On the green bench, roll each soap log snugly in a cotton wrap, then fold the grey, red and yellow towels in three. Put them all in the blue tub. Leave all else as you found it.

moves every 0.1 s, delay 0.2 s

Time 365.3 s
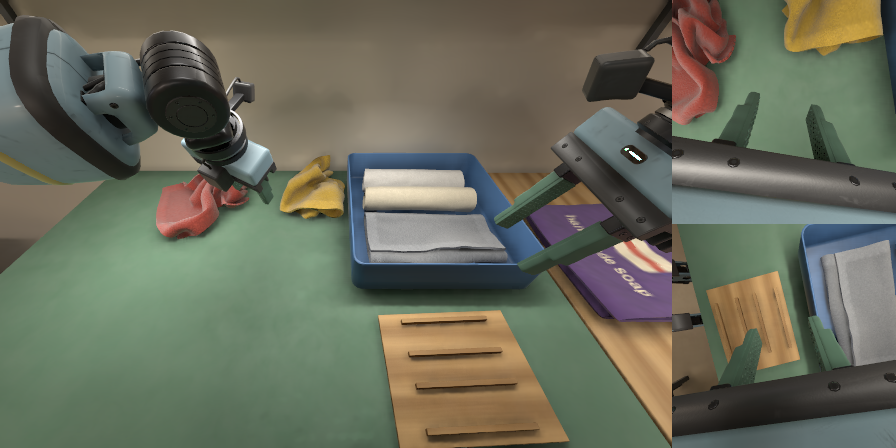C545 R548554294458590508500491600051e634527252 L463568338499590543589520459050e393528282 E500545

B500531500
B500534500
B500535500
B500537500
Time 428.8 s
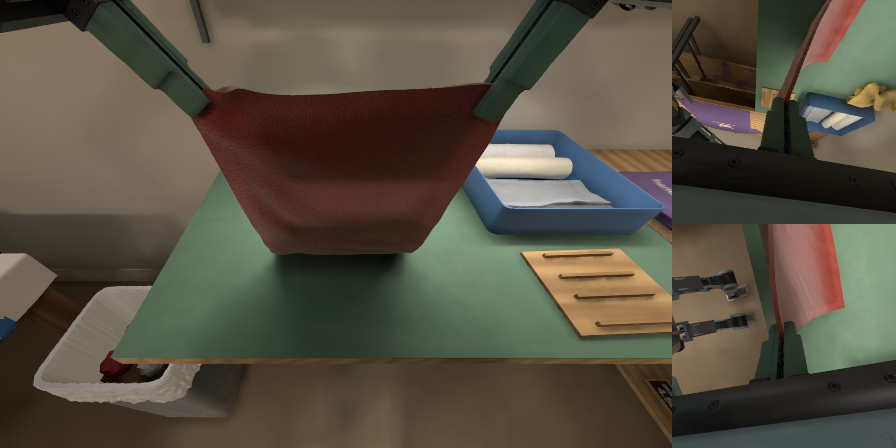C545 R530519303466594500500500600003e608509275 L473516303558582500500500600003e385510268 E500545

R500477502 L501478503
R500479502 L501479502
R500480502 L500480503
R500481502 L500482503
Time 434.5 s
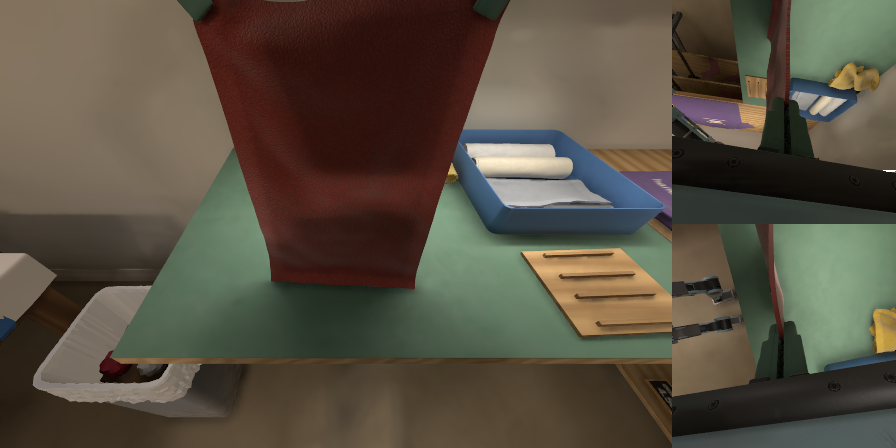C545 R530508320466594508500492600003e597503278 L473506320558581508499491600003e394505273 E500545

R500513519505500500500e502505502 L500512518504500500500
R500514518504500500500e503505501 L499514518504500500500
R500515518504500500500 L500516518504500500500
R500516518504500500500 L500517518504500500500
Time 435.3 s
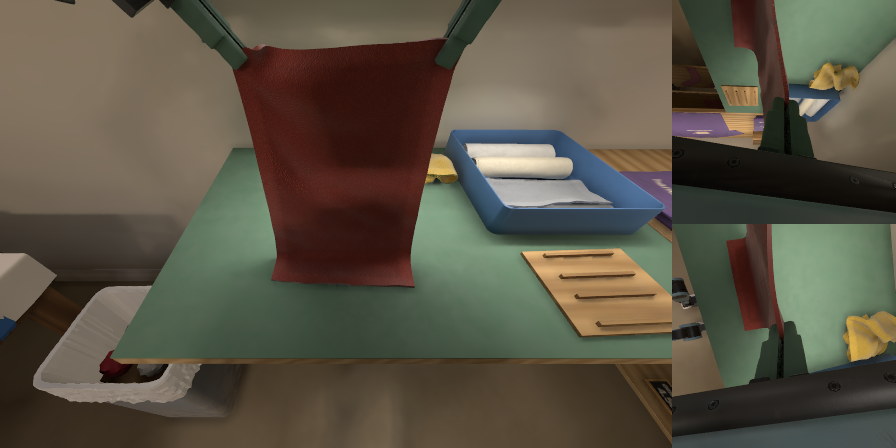C545 R530521336466592518499480598003e598510281 L473519336557580517500479598003e395512277 E500545

R500519516503501500500 L499520517504500500500
R500519517503501501500 L500520517503499500500
R500519517504500500500 L500519516503499500500
R501519517504500500500 L500519516503500500500
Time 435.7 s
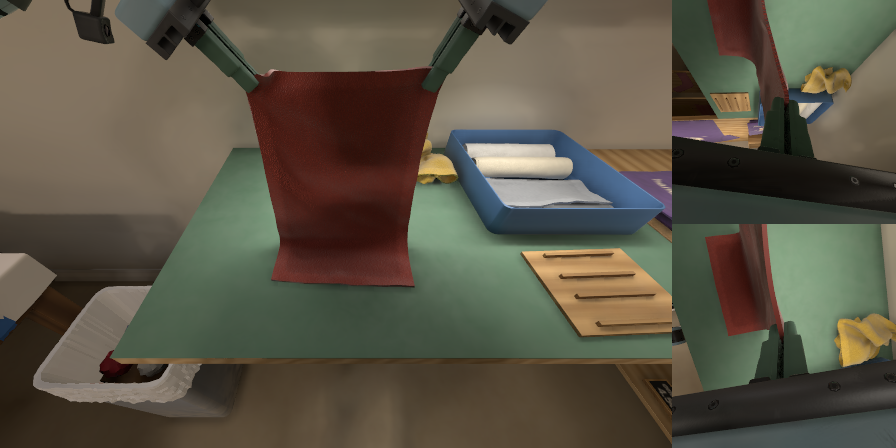C545 R530530343466591523500476597003e599515283 L473527343557579521499475597003e395517279 E500545

R500519517503500500500e500506502 L500519517503500500500
R500519517503500500500e499507503 L500519517503500500500
R500518517503500500500e498509504 L500519517503500500500
R500518517503500500500 L500517516503500500500
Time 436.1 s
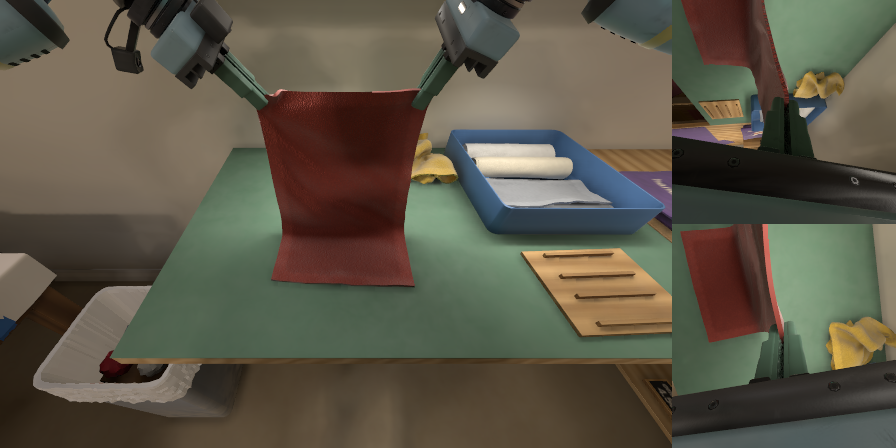C545 R530538350466590527500471596003e598519285 L473536350557578524499471596003e396521282 E500545

R500517517503500500500 L500517516503500500500
R500517516503500500500 L500517516503500500500
R500515516503500500500 L500516516502500500500
R500515516503500500500 L500515516502500500500e507504505
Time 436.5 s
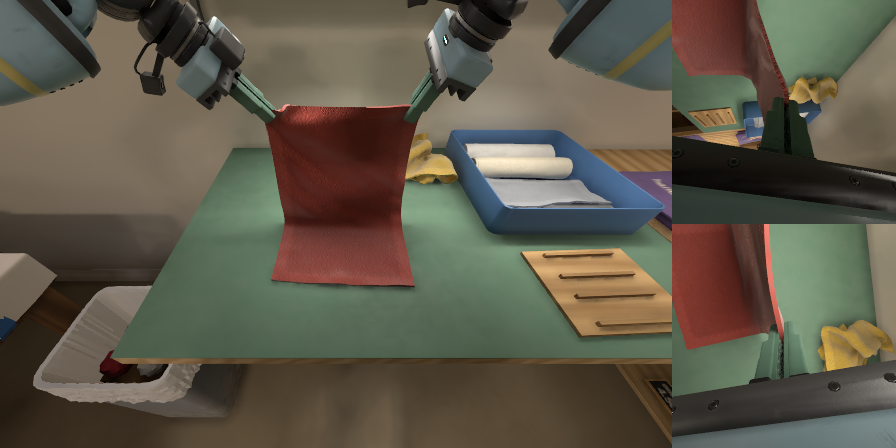C545 R530546358466589530499468595003e597523287 L473543358557577527500467595003e398525284 E500545

R500515515 L500515516503500500500
R501515515502500500500 L499514514
R500514515503500500500 L499514514502500500500
R500513514 L500514514502500500500
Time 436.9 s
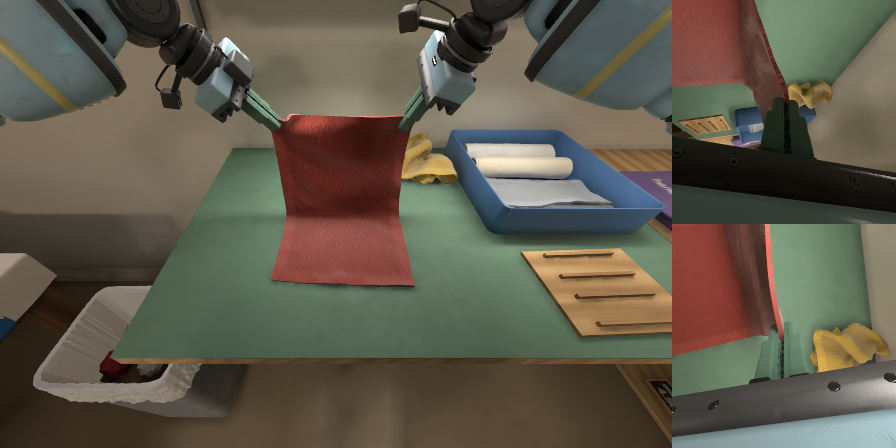C545 R530552365466588532499465594003e594527288 L473550364558576529500465594003e401528286 E500545

R500513513502501500500 L500513513502499500500
R500512513503501500500 L500512512502499500500
R500511512 L500511512502500501500
R500510511502500500500 L500510511502500501500
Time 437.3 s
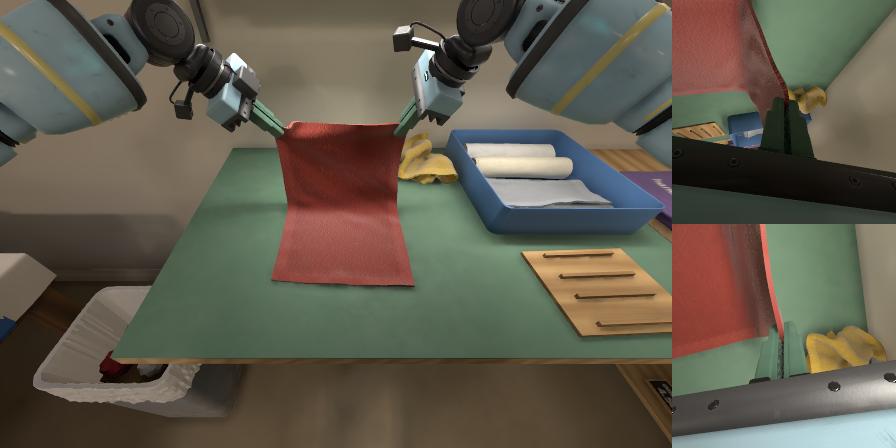C545 R530558371466587536500462593003e592530290 L473556370557576531499462593003e404531288 E500545

R500510510502500500500 L500510510502500500500
R500509509502500500500 L500509509502500500500
R500508509 L500507508
L500504505501500500500
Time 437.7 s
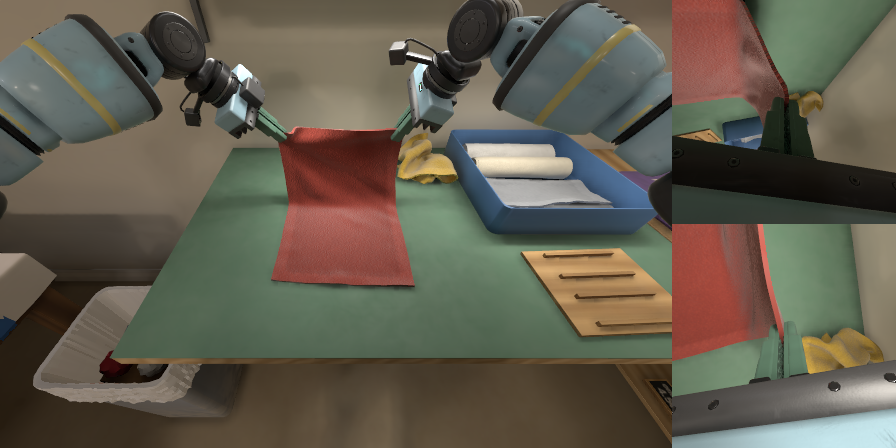C545 R530562375466586537500460592003e590532291 L473560375557575533500460592003e407534289 E500545

R500501502501500500500
hold
hold
hold
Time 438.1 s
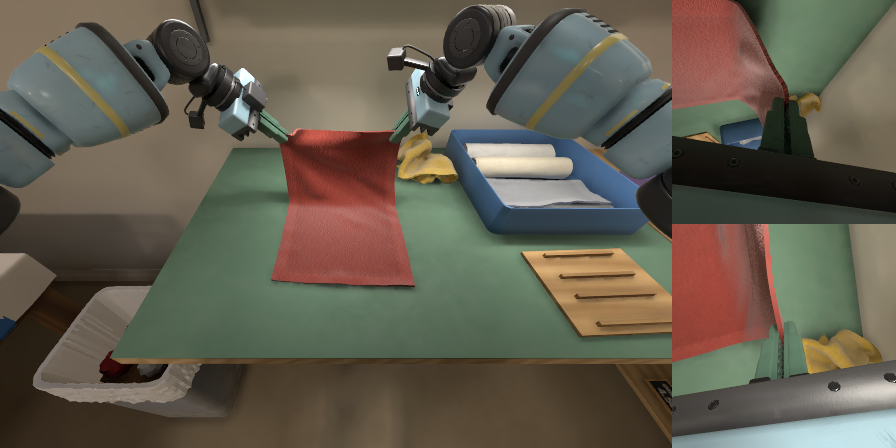C545 R530564376466586538500459591003e589533291 L473561376557575534500459591003e408535290 E500545

hold
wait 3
R501503502 L500504503
R501507505501500500500e499500500 L500507505
R500510507 L501510506
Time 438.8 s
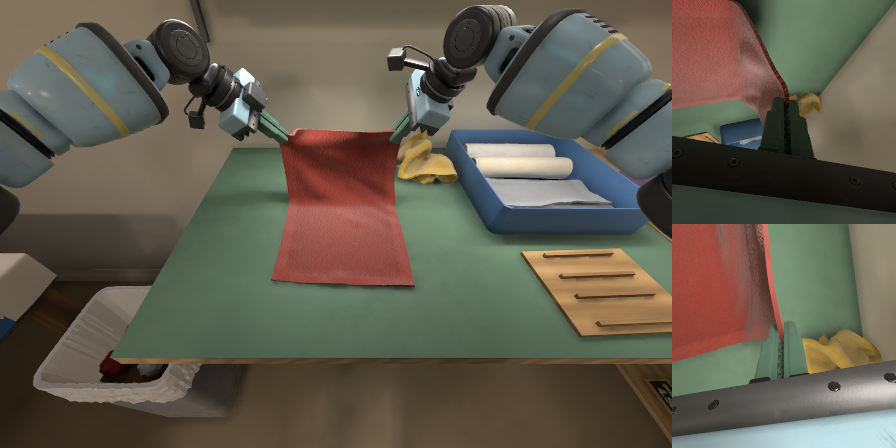C545 R530564377466586538500459591003e589533292 L473561377557575534500459591003e408535290 E500545

R500511507501500500500 L500510507501500500500
R500513506501500500500 L500513506
R501511506502500500500 L500512505502500500500
R501513502502500500500 L501513502
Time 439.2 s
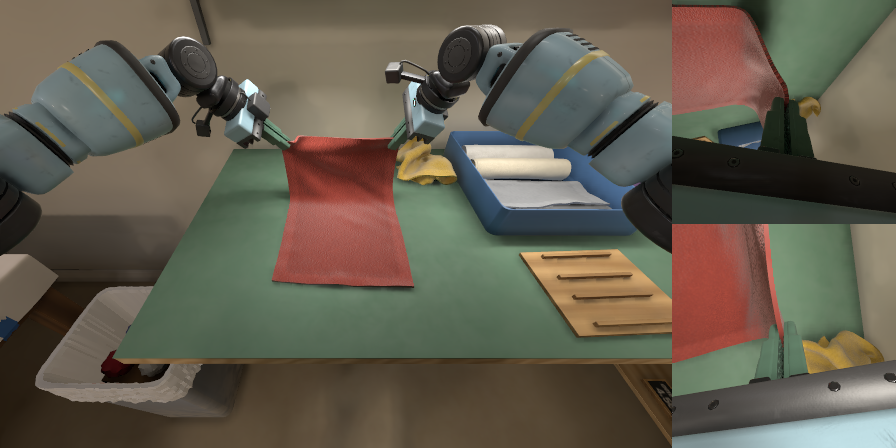C545 R530570380466585539500458591003e587536292 L473567379557575534500459591003e410538291 E500545

R500514499502500500500 L500514499502500500500
R500514495503500500500 L500515496503500500500
R501515492504500500500 L500515493504500500500
R501515489504500500500 L501515489504500500500
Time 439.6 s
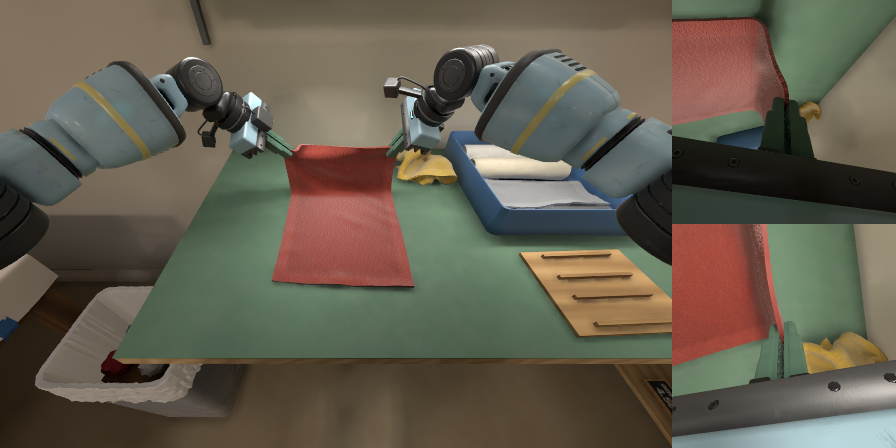C545 R530576379466584542500455590003e590540292 L473573379557573537500456590003e408542290 E500545

R501515487503500500500 L500515487504500500500
R500515485503500500500e519505493 L500514486503500500500e483504493
R500515485504500500500 L500515486503500500500e483503492
R500514485503500500500 L500515486503501500500e485505492
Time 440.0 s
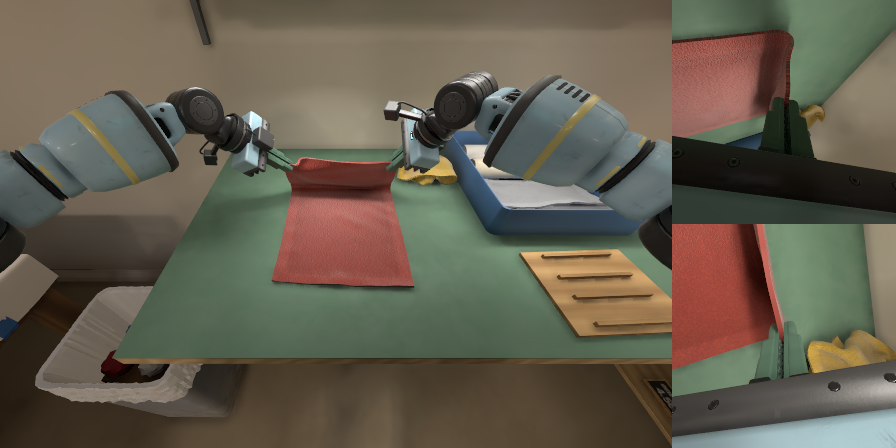C545 R531582374466582546500451587003e598543288 L473579374557571541500451587003e400544287 E500545

R500514486503500500500 L501513487503501499500
R500515487503501500500 L500515487502501500500
R501514488 L500515488502501500500
R501513489502500500500 L500513489502501500500
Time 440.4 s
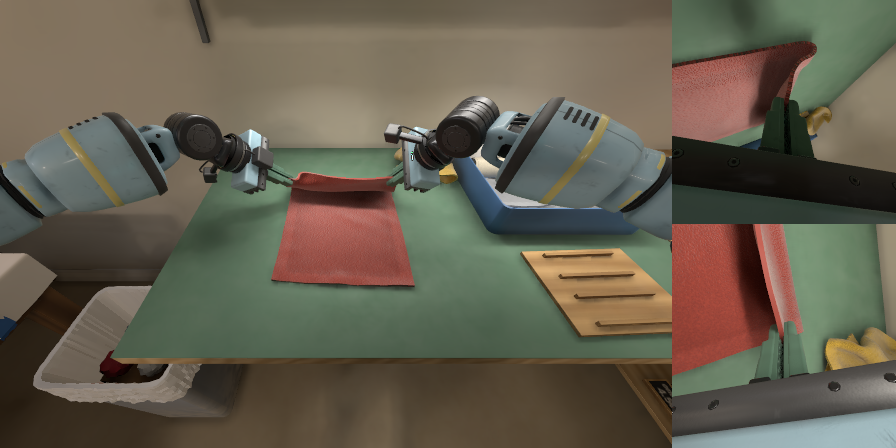C545 R531588367466580550500447585003e604545285 L473586368557570543500447585003e395546284 E500545

R501513490502500500500 L500513489502501500500
R500512490502501500500 L500512490502500500500
R500511491502501500500 L501511491
R500510492 L500510492501501500500
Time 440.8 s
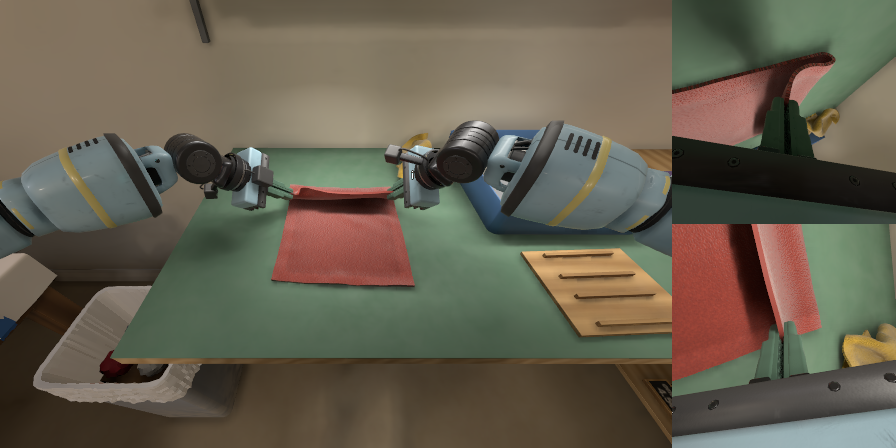C545 R531593363466578552501445583003e608548283 L473591363558568545501445583003e391549281 E500545

R500509493501500500500 L500510493502501500500
R500508494502501500500 L500509494
R500507495 L500507495
R501504497 L500504497
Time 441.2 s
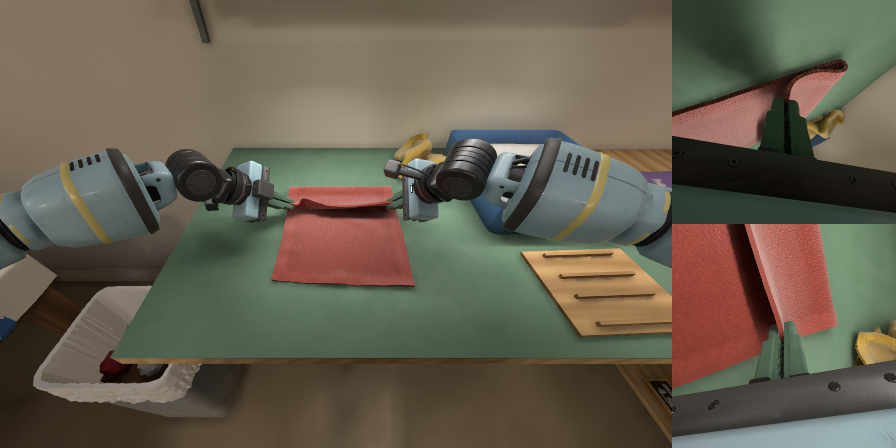C545 R531597359467577554502443582003e610550281 L473596360558567546502443582003e389551280 E500545

hold
hold
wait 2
R500498502500500500510 L500498502501500500510
R500497504500500500517 L500497503501500500517
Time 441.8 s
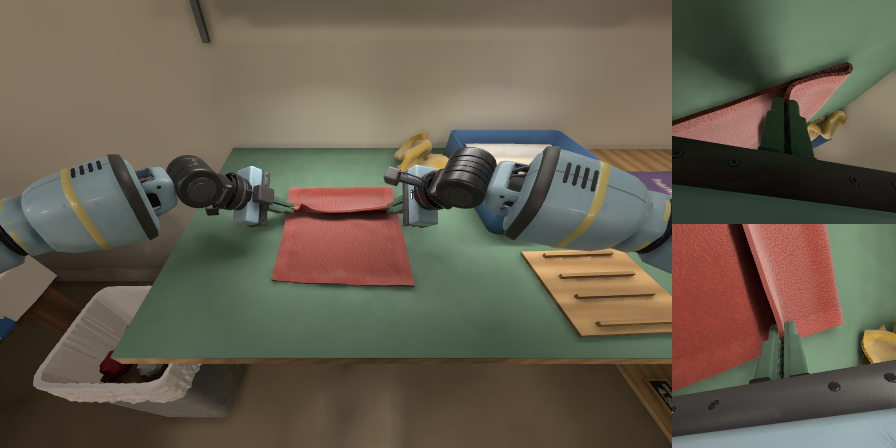C545 R531598359467577555502443582003e610551281 L473597360558567546502443582003e389551279 E500545

R500496504 L500496504
R500497504501500500508 L500497504500500500508e503496503
R500497504 L500497504
R500498504 L501497504
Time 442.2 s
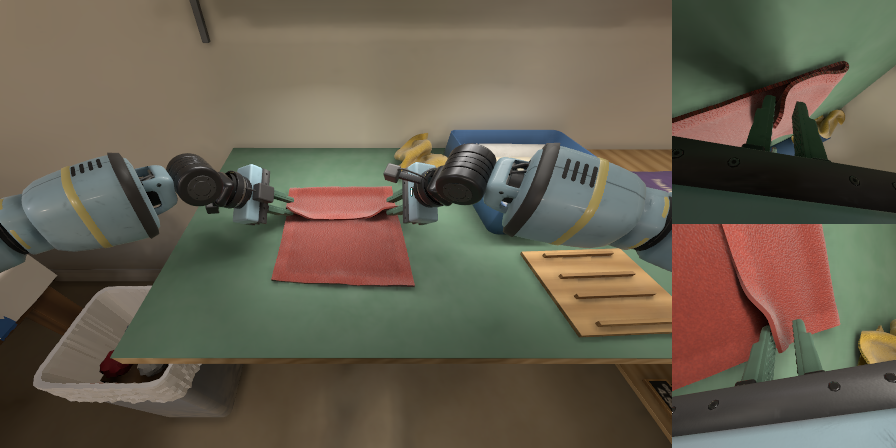C545 R531597360467577555502443582027e609550282 L473595361558567546502442582027e389550280 E500545

R500498502
R501499500 L500499500
R503498495 L496498495
R507497490 L493496490
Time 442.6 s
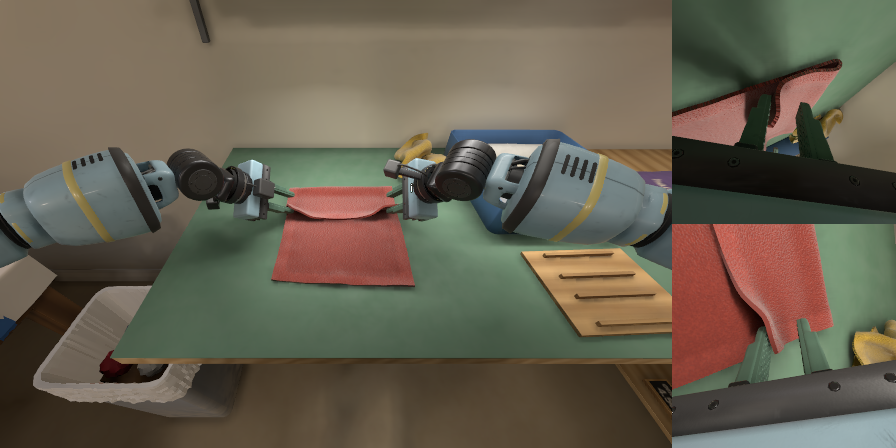C545 R531596361467577555502442582028e609550282 L474594362558567546502442582028e390550280 E500545

R509494486 L491494486
R509492484499500499500e512492492 L491493484499500500500
R508491484496501498500e509489494 L492490484497499502500
R506490484494501498503e505489497 L494489485495499504503
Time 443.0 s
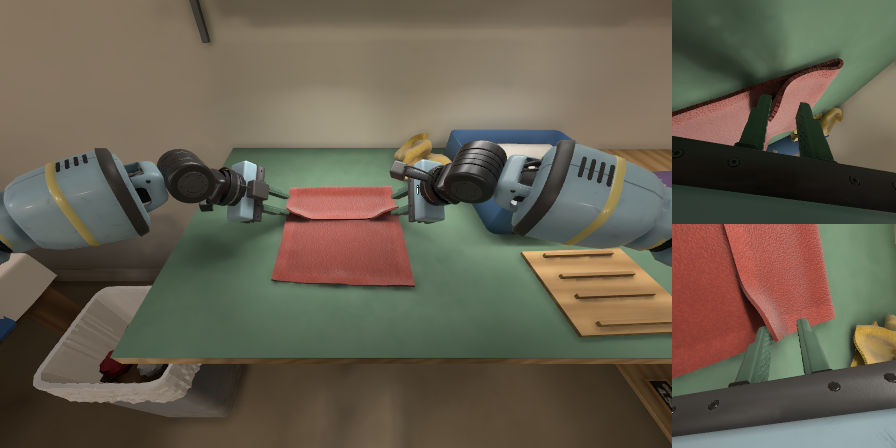C545 R534594357467577555502442582028e614548279 L470593357558567546501442582028e385548276 E500545

R503488486493501498500 L496488487493498504500
R502488488493502497500 L498488489493497504500
R500488490494502497500 L499488491494498504500
R500491492495501498503 L499491492495498504500
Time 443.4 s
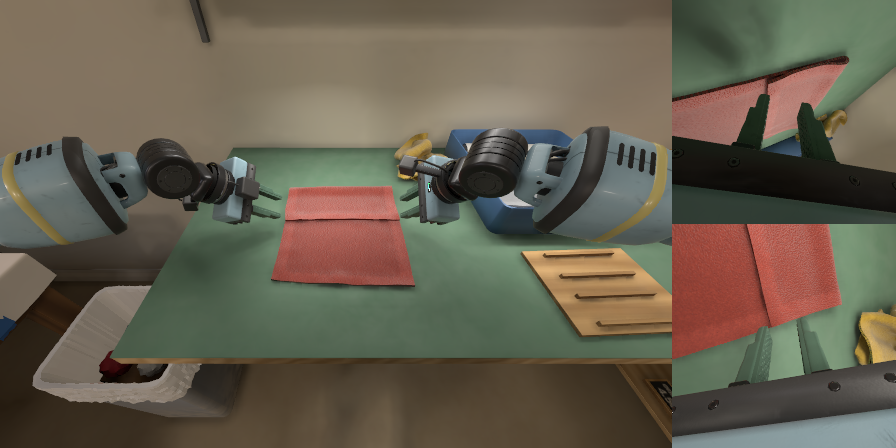C545 R536589350471582549502449586028e615543278 L468587351553573542502449586031e383543275 E500545

R500495496 L500495495
hold
hold
hold
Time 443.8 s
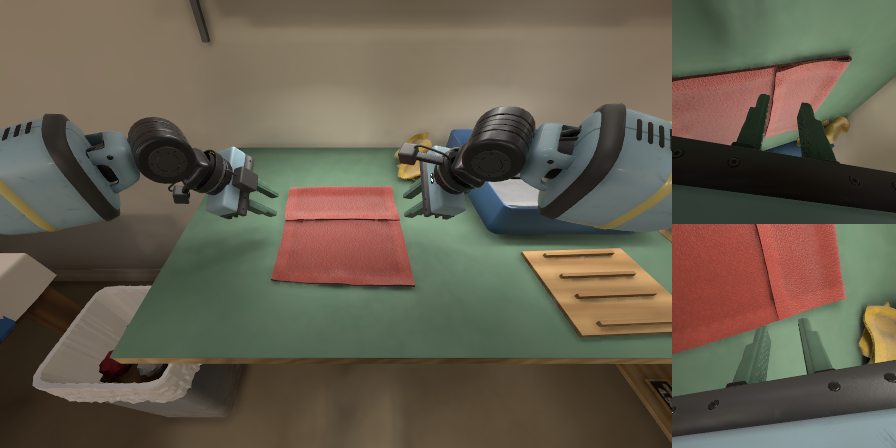C545 R537586347473585545502454589031e615541278 L468584348549578539502454589031e383541276 E500545

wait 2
R500500498499500500500 L500499498501503502500
R500500497 L500498495502506504500e499494499
R500499495499500499500 L501497493503510506500
R500498494498500499500 L500498491504512507500
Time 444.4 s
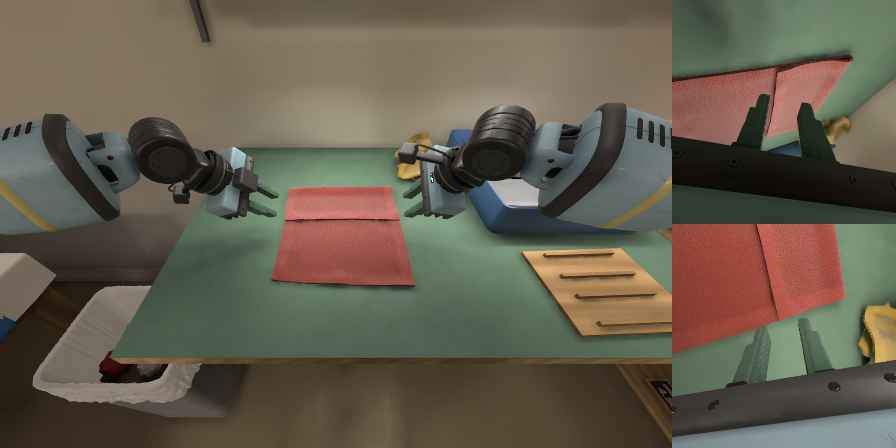C545 R536586347473586544502455589031e615541278 L468584348549578538505453588031e383540276 E500545

R499498493498500499500 L500498490505513508500
R499499492498500499500 L500497489505514508500
R499499492498500499500 L501497489505514509500
R499499493498500499500 L500498490505514509500
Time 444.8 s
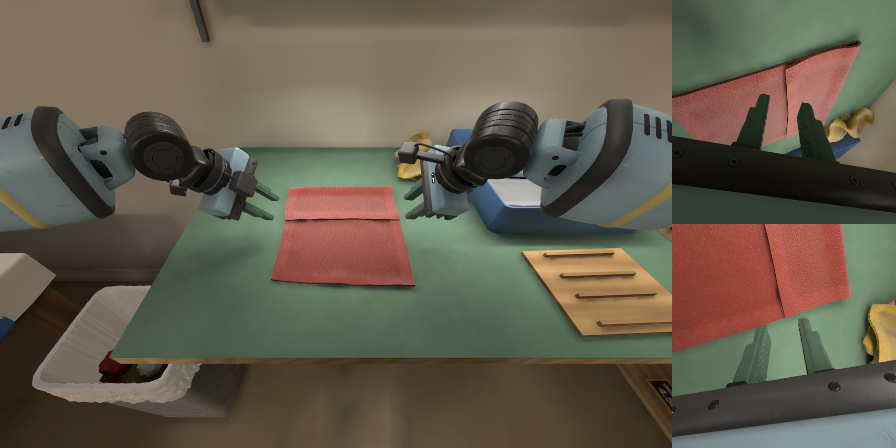C545 R536585344475587542501457590031e615540278 L468583343547581535527449582031e383538275 E500545

R499498493497500499500 L500498490505515509500
R500498492 L500498490505515509500
R500499492498500500500 L501498490505515509500e502493501
R500499492497500499500 L501499491505514509500e501492500
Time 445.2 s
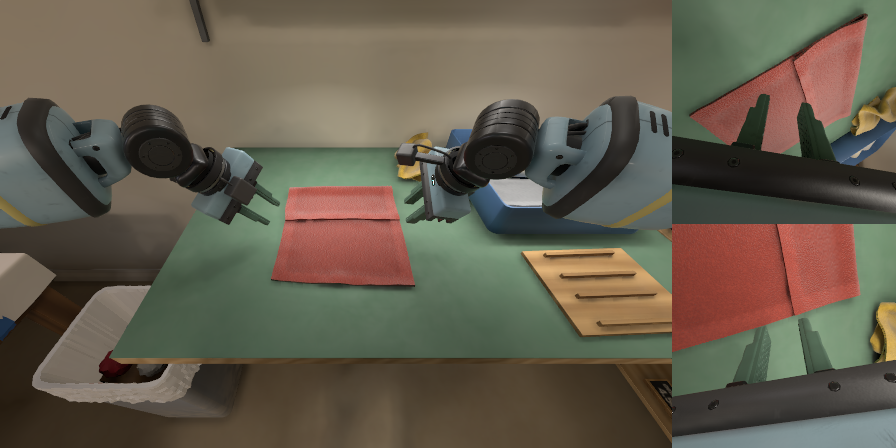C545 R536584341476589539501460592031e615540278 L468582339543585532551449569031e383536275 E500545

R499499492 L501499491505514509500e502494501
R498499492498500499500 L501499492505515509503e503495502
R499500492497500499500 L500500492505515509500e502494501
R499499492497500499500 L501500493505515508500
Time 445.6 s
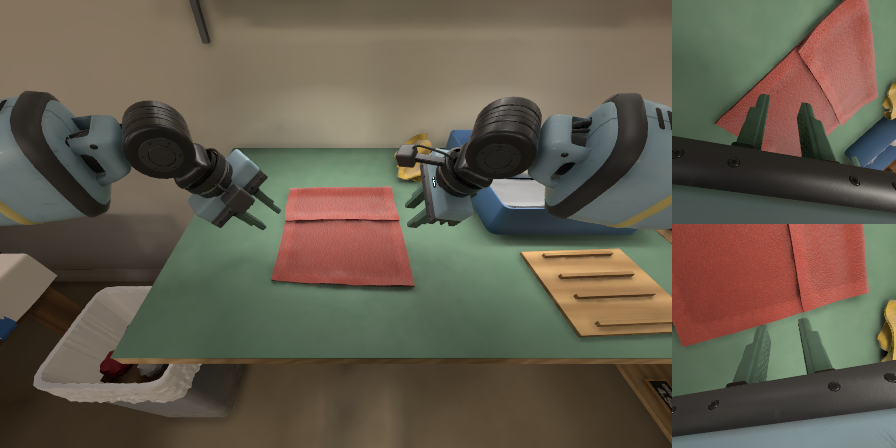C545 R536585337477590536500463593031e615539278 L469582335537588530571452552031e384534276 E500545

R500500492497500499500 L501501493504515507500
R499501492497500499503 L501501492503516507500
R499500492498500499500 L501500493503516506500
R499500492498500499500 L502500493503517506500
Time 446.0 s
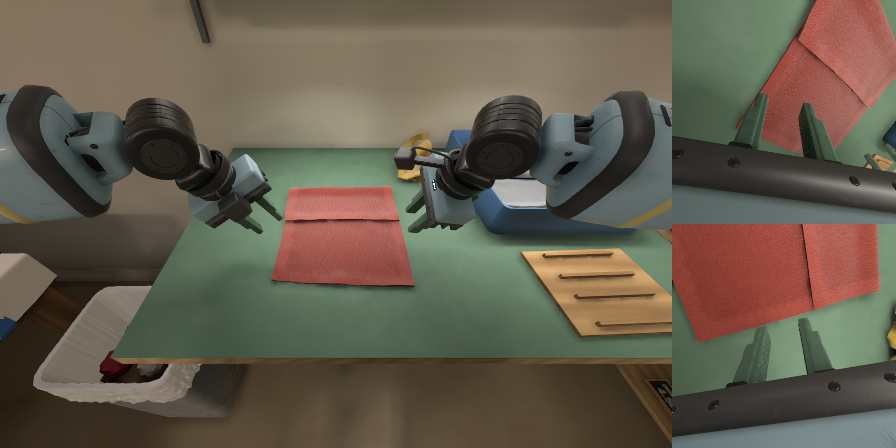C545 R536584334478592532500467594031e615538278 L469582332534590528586459530034e385532276 E500545

R500500493497501499500 L502500493502517507500
R499500493497500499500 L502501493502516507500
R499500493497500499500 L502501494503516506500
R499501493 L501501494503516506500
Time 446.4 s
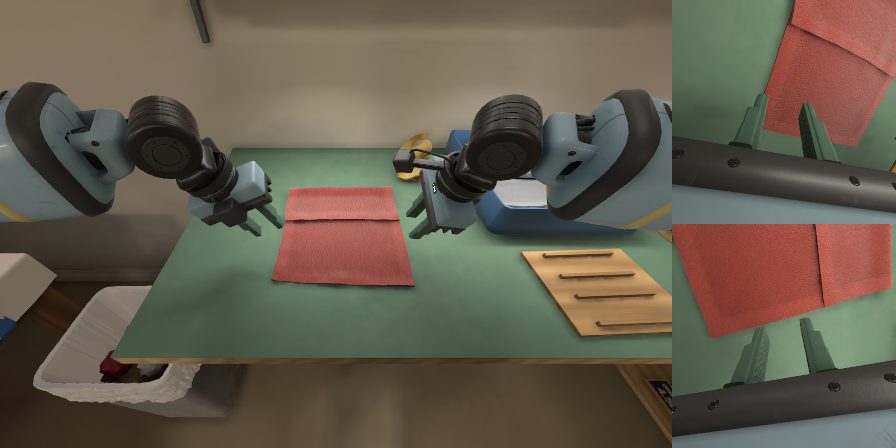C545 R535584331480594529500471596034e614538278 L470582329531592523594467506034e386532277 E500545

R499501493498500499500e500499500 L501501494503516506500e504495502
R500501494497500499500e500496500 L502500495503517506503
R500500494497500499500 L502501495502517507500
R500501494497501499500 L501501495502516507500
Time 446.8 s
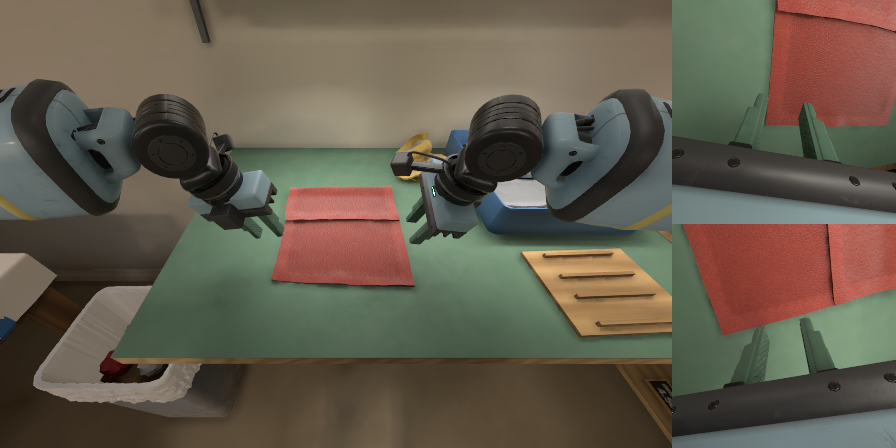C545 R535585327481595525499474597034e614537279 L470583326528594520595476481034e388531278 E500545

R499501493497501499500 L502500495503516506500
R499501493497500499503 L502501495503516506500
R499501493498500499500 L502501495502517505500
R500501494498500499500 L502501495502517505500e504497502
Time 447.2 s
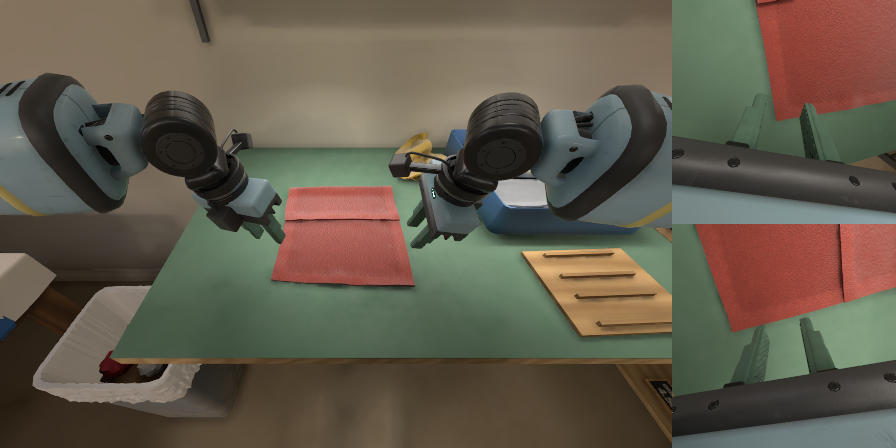C545 R535585324483596521500478598034e614536279 L471583324523596518589487456037e390530280 E500545

R500501494497500499500 L501502495501517504500e504497502
R499501494497500499500 L502502495501517504500e503499502
R499502493497501499500 L502502495501517503500e503501502
R499503493 L502503495501518503500e503501502
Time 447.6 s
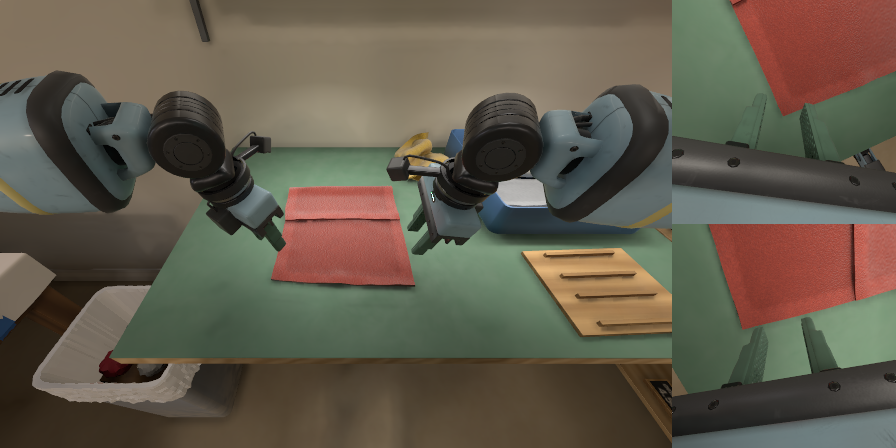C545 R535585322484597518499482598037e613536279 L472583322520597515576494435037e391529281 E500545

R499502493498500499500 L502503495501518504500
R499502494497500499500 L502503495501517504503
R499503494497500499500 L502504495501517503500
R499504493497501499500 L502505496501518503500
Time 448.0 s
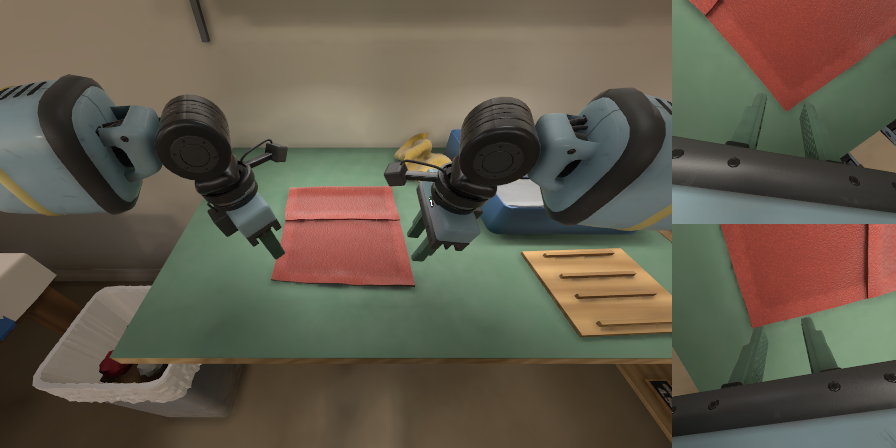C545 R534586319486598514500486599037e612536280 L473584319518598511556499417038e393530282 E500545

R499504493498501499500 L502505496501517503500
R500504494498500499503 L502505496501517504500
R500504494497500499500 L502505495501518504500
R499504494497501499500 L502505496500517503500e505499503
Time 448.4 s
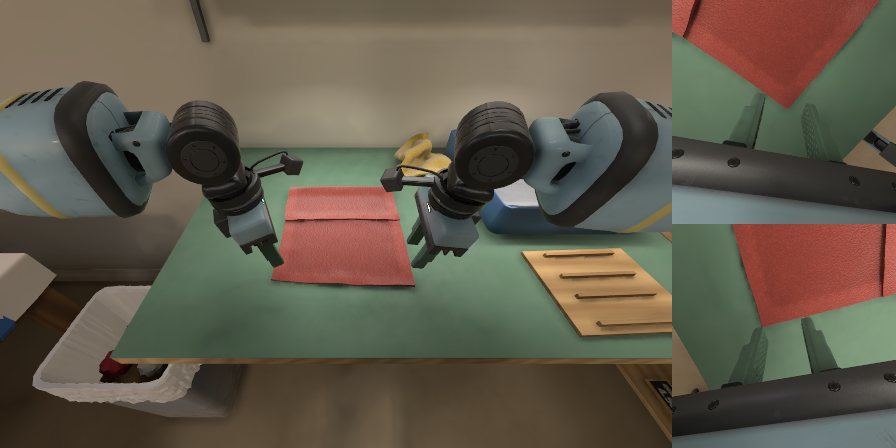C545 R534588316487599511501489599038e612537280 L473587317516598508532503405040e395531283 E500545

R499504494498501499500 L501505497500516503500
R499504494498500499500 L501505497501515503500
R500504495498500499500 L501504497501512503500
R500502497 L501503498501509502500
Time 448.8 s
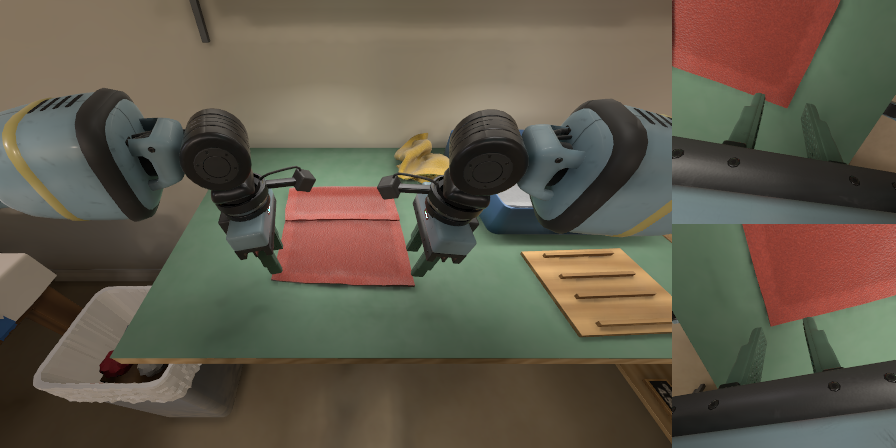C545 R534590313489599507501493600040e611538281 L474589316513599505506504400040e397531284 E500545

hold
L500501500500501500500
R500500500 L500500500
hold
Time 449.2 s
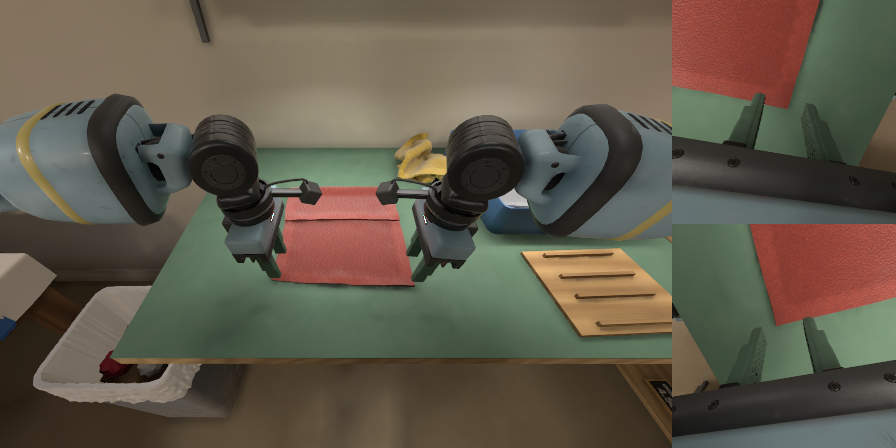C545 R533590312490599506501494600040e611538281 L474590315511599505495506400040e397532285 E500545

hold
R499500499 L500500499 B501500500
R499500497 L500500497 B503500500
R500500495 L500500496 B504500500
R500501495 L499500495 B506499500
R500500493 L499500493 B507499500
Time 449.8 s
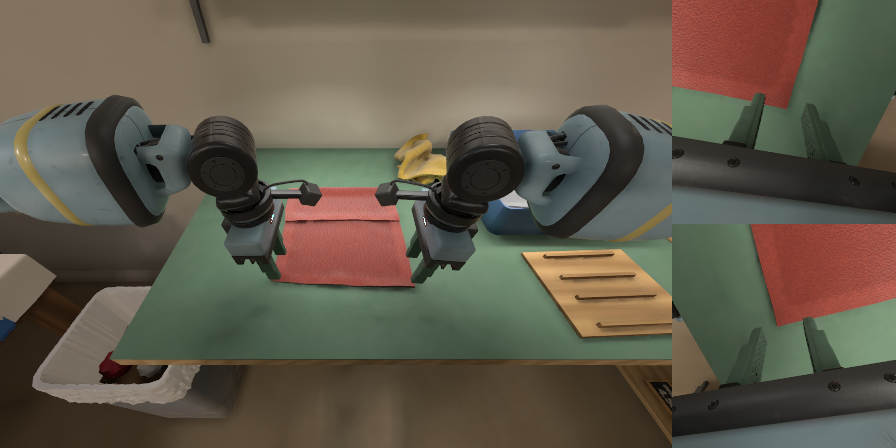C545 R533590311490599506501494600040e612538280 L475590314511599505496505400040e397532284 E500545

R500500491 L500500491 B509499501
R499500490 L500500490 B510500501
R499500489 L499500489 B512499501
R499500487 L499500488 B513499500
